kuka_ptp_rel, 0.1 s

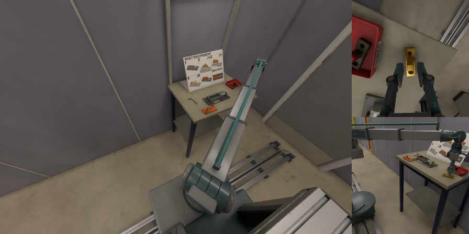R joints 59 94 259 259 0 -94 6, 558 -833 904, 0 0 -100, -90 -43 0, 29. Torso joints 573. Base. Camera 24 137 1558, 58 -27 -77, -43 -90 0

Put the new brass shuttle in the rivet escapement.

PTP_REL {A1 0.00, A2 -0.08, A3 -0.1, A4 -0.1, A5 0.00, A6 0.08, A7 0.00}
